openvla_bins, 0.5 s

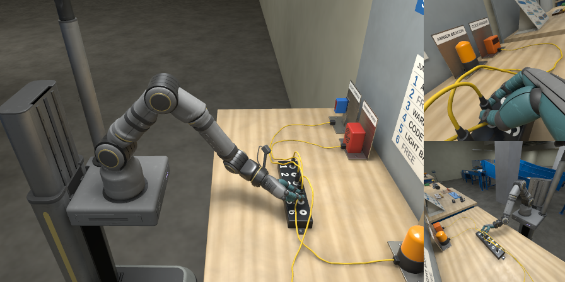R 264 162 1028, 90 27 35, 16 55 -82, 1, tips 14 30 104, 14 49 105, 5 37 53. Base. Camera 773, -4 -83 -55

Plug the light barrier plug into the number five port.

128 128 129 128 128 128 0 128 126 129 128 130 129 128 128 128 128 128 128
